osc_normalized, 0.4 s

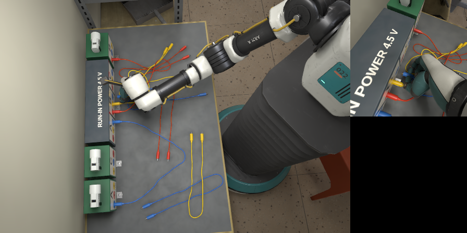R 462 -501 36, 48 4 -88, -57 -75 -35, 0, tips 18 36 106, 19 56 107, 7 45 62, -10 43 56, -22 42 50. Base. Camera 548 -57 1094, -18 -22 -96, -77 64 0

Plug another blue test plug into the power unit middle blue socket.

[0.000, 0.000, 0.000, 0.000, 0.000, 0.000, 1.00, 0.000, -0.012, 0.006, -0.006, 0.012, 0.006, 0.000, 0.000, 0.000, 0.000, 0.000, 0.000, 0.000, 0.000, 0.000, 0.000, 0.000, 0.000]
